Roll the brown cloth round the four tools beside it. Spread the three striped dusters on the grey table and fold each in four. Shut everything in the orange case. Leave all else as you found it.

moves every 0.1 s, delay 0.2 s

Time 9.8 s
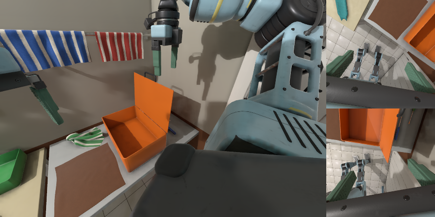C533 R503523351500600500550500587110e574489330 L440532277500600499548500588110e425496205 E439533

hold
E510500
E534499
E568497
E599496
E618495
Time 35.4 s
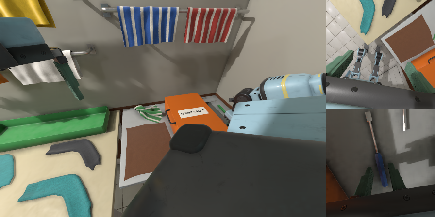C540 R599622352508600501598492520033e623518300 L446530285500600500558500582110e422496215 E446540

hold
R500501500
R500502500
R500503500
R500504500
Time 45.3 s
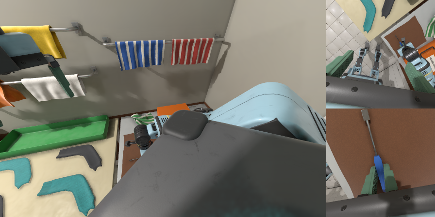C540 R477655326500600500475500597015e551592344 L432535295500600500558500582110e414510227 E446540

hold
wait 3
R500500500500500500510
R500500500500500500509
hold
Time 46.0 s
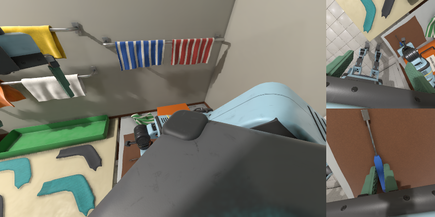C540 R477655326500600500475500597015e551592344 L432535295500600500558500582110e414510227 E446540

hold
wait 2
R500494500
R500487500
R499477501
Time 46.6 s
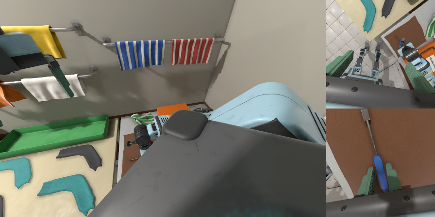C540 R477655326500600500475500597024e551592344 L432535295500600500558500582110e414510227 E446540

R500470502500500500500
R500462504
R500458506
R501457510
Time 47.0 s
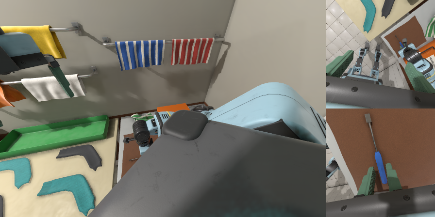C540 R477644326500600500475500597024e551588347 L432535295500600500558500582110e414510227 E446540

R503457515499499500503
R508463522499496500500
R515472529500493500504
R522483535500489500500
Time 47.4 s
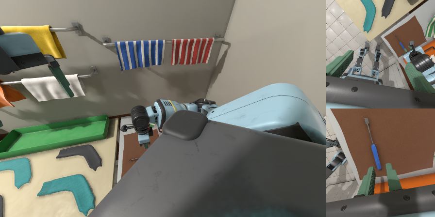C540 R478625332500600500474500597027e553579351 L432535295500600500558500582110e414510227 E446540

R527491540499485500500
R531496542499483499500
R533497541500483499503
R538499536499483499500
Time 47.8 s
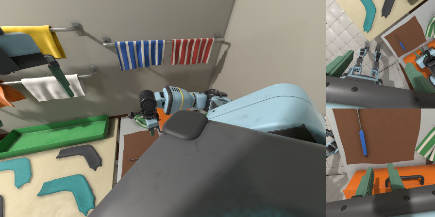C540 R488619347500600500457500590030e566568352 L432535295500600500558500582110e414510227 E446540

R542499531499482498500
R546500526499481497500
R547501523499481497500
R548501523498482497500
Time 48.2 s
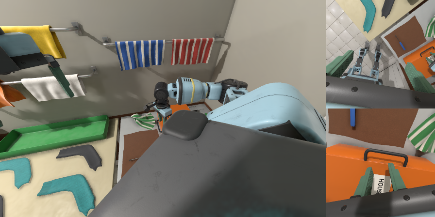C540 R504618362502600499435502576033e580553350 L432535295500600500558500582110e414510227 E446540

R548500523498482496500
R548500522498481496500
R548501522499481496500e514472488
R548501523499482497500
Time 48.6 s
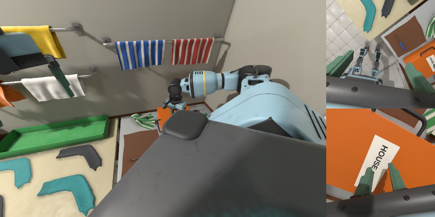C540 R525619372508600498417508555033e588537345 L432535295500600500558500582110e414510227 E446540

R548500523498482497500
R549500522498481496500
R548501522498481496500
R547501522498482496500
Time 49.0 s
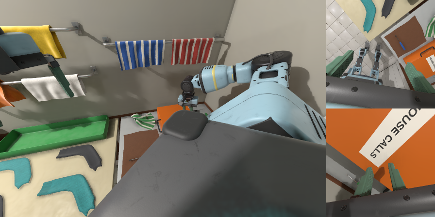C540 R546619382513599499406513531033e593528340 L432535295500600500558500582110e414510227 E446540

R548501523498482497500
R548502522499482497500
R545504521499483497500
R539509519499486497500
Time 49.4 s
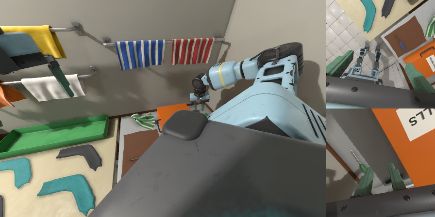C540 R567619392518598501402518504033e594524338 L432535295500600500558500582110e414510227 E446540

R532516516499490498500
R525526512499494499500
R519531509500498499500
R516532507
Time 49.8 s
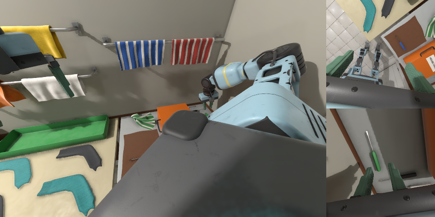C540 R583625400521598503403521485033e594529340 L432535295500600500558500582110e414510227 E446540

R515530506
R511522505
R507515503
R503507502
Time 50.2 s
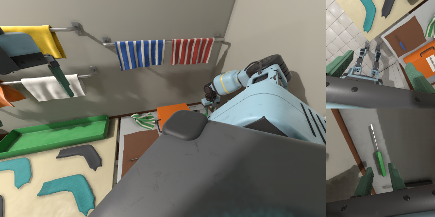C540 R590638403521598503404522485033e591537343 L432535295500600500558500582110e414510227 E446540

hold
hold
hold
R501504501500500502500
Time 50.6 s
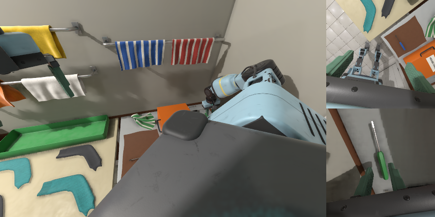C540 R591641404522598503404522485033e591539344 L432535295500600500558500582110e414510227 E446540

R503510503500500504497
R504517504499500505500
R504520505499500506500
R502513503499500504500
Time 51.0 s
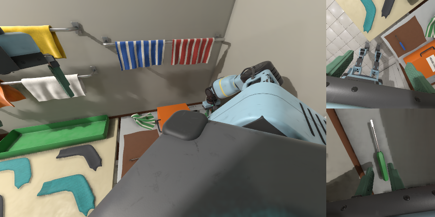C540 R592645405517599503403517485030e590542344 L432535295500600500558500582110e414510227 E446540

hold
Re503502498
R500499500
hold
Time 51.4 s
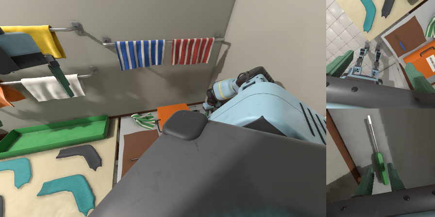C540 R593648406514599502402514485030e589545345 L433535295500600500558500582110e414510227 E446540

hold
R500500500
Re503501498
R500499501e504503497 Le501500500
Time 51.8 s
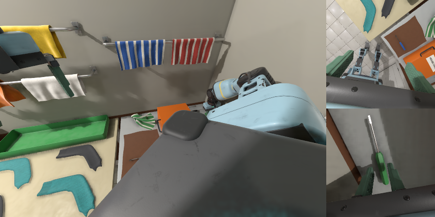C540 R593648406513599502402514485030e590546344 L433535295500600500558500582110e414510227 E446540

Re503504498
hold
hold
hold
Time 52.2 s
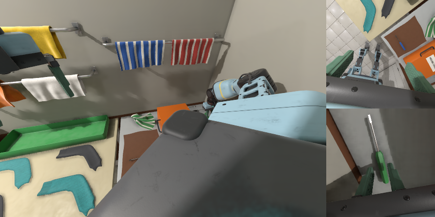C540 R593648406513599502402513485030e590547344 L432535295500600500558500582110e414511227 E446540

R500499500501500500500e504502497 Le500500499
Re504503496
R500499501
Re502503497
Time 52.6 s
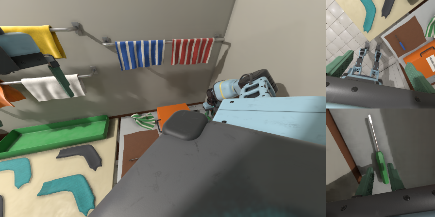C540 R593648406513599502402513485030e591547343 L432535295500600500558500582110e414510227 E446540

hold
hold
R501504501500500501500
R501511501e494506503 Le501500500
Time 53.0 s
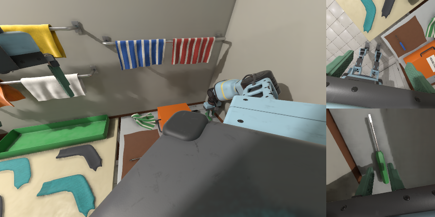C540 R594647405513599503402513485030e593547342 L433534294500600500558500582110e414510227 E446540

R500510501
hold
hold
hold
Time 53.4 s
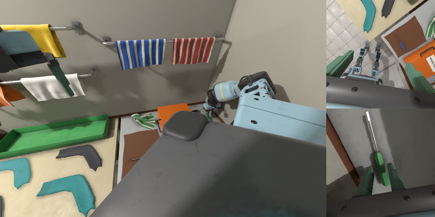C540 R594650405512599502402513485030e591549343 L433534294500600500558500582110e414510227 E446540

hold
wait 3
R500501499
hold
hold
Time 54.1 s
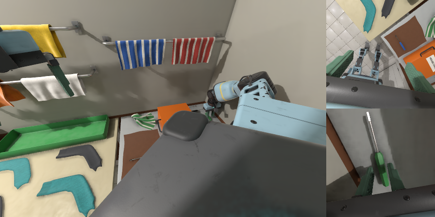C540 R594651405512599502402513485030e591549343 L433534294500600500558500582110e414510227 E446540

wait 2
R500501500
R501502501
R501503501500500499500
R500503500
R500503499
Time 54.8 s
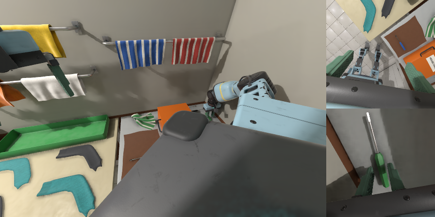C540 R594651405513599502402513485030e590549344 L433534294500600500558500582110e414510227 E446540

R500503499
R500503500
R499503500
R499503500
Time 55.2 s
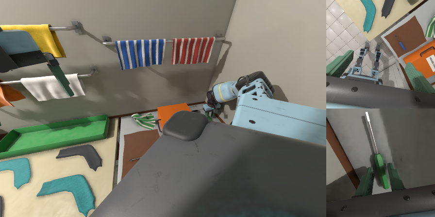C540 R594653405513599502402514485030e589549345 L433534294500600500558500582110e414510227 E446540

R500502500
R500501500
hold
hold
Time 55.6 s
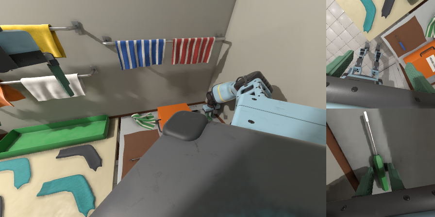C540 R594654405513599502402514485030e588550345 L433534294500600500558500582110e414510227 E446540

hold
hold
R500500500500500500470
hold
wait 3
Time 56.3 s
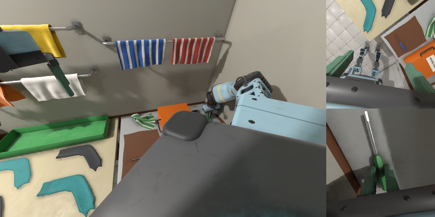C540 R594654405513599502402514485017e588550345 L433534294500600500558500582110e414510227 E446540

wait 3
R500497500
R500493500500501499500
R500490499500502498500
R499488498500502498500
R499486498500502498500
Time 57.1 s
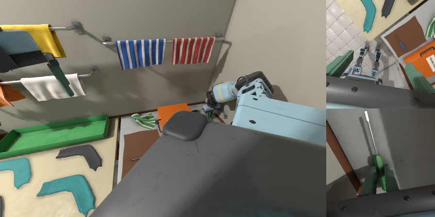C540 R594652405514599502402515486017e590549344 L433534294500600500558500582110e414510227 E446540

R498486499500502499500
R499489499501501499500
R500493500501501499500
R500496500
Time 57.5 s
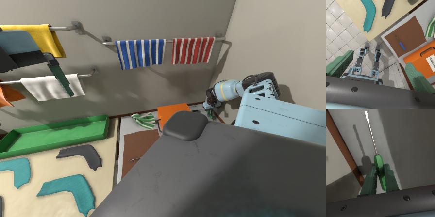C540 R593646404516599502402517489017e595548341 L433534294500600500558500582110e414510227 E446540

hold
hold
hold
hold
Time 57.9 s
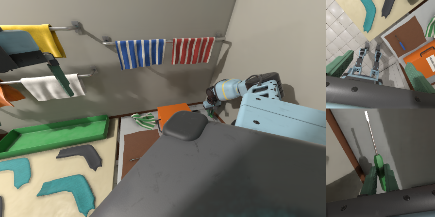C540 R593645404517598503402517489017e595548340 L433534294500600500558500582110e414510227 E446540

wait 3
R498494499500501500500
R496486497500503500500
R492477494499505500500
R489469493499507500500
R487463492500509499500
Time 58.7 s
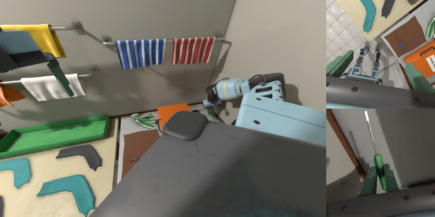C540 R591639403517599502402517493017e598547337 L433534294500600500558500582110e414510227 E446540

R485462491500509499500
R481467489500510500500
R475473487500511501500
R467483484501511501500
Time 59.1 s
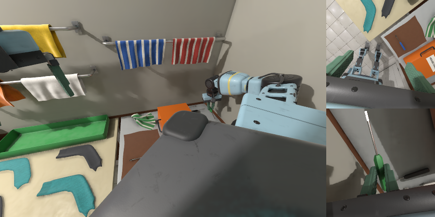C540 R584623399518598500402518506017e603545333 L433534294500600500558500582110e414510227 E446540

R461492482501512502500
R457497480501513502500
R455499480501513503500
R455500480501513503500
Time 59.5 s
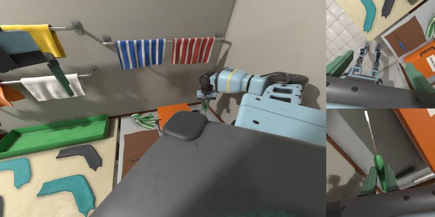C540 R568618392515599498404515525017e603545333 L433534294500600500558500582110e414510227 E446540

R455500479501513502500
R454499479501513502500
R454499480502513503500
R454499479502513503500
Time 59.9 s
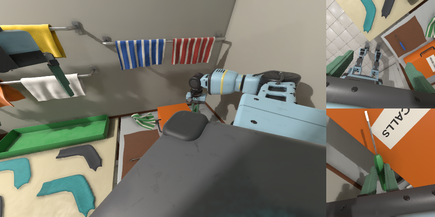C540 R549618382512599497410512543017e599544337 L433534294500600500558500582110e414510227 E446540

R455500479501513503500
R454500479501514503500
R454500480502514503500
R454499480502513502500
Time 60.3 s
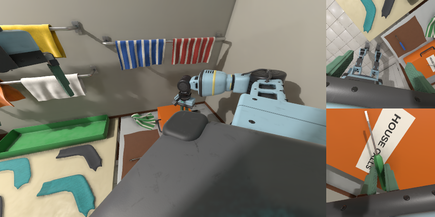C540 R529618373507600497420507560017e592545343 L433534294500600500558500582110e414510227 E446540

R454499479501513503500
R454499479501513503500
R455500479502513503500e468500516
R457501477502513502500e467499515
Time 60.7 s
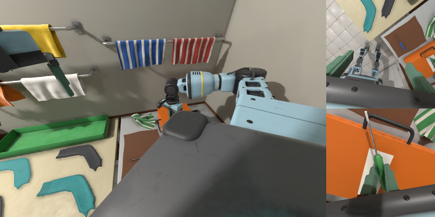C540 R509617364503600498434503575017e581546350 L433534294500600500558500582110e414510227 E446540

R458502475501514502500e465500514
R463506471501515502500e466503511
R465508467501515502500e465504509
R468510464500515501500e463504508
